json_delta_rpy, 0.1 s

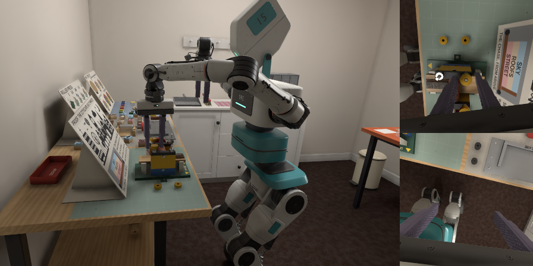R 261 -217 1082, 0 0 -100, 0 -100 0, 128. L 548 131 976, 0 0 -100, 99 11 0, 40. Base. Camera 676 1054 1327, -30 -90 -31, -95 29 5

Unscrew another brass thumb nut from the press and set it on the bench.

{"left": {"position": {"x": -0.7, "y": 0.1, "z": 0.4}, "rotation": {"roll": -0.1, "pitch": -0.2, "yaw": -1.8}}}
